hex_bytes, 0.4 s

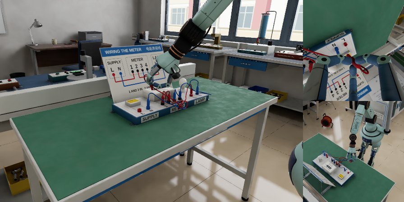R 4 246 853, -56 81 17, -81 -58 9, 11, tips 0 -12 132, 13 5 132, -13 6 132. Base. Camera 423, 1 35 94, 100 -2 0

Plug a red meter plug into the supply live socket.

70089AB4B5E185F91AFFF80080080080080080080A80E7FD800800800
